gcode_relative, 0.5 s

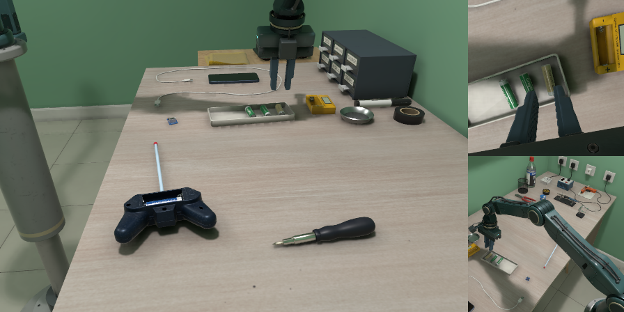R 630 -52 829, 0 17 -98, 100 -3 0, 20. Camera 457 -807 1096, 8 86 -51, 100 -9 -1

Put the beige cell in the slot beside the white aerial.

G91 G1 X3.3 Y-10.8 Z-42.9 A0.0 B0.0 C0.7 S20.0
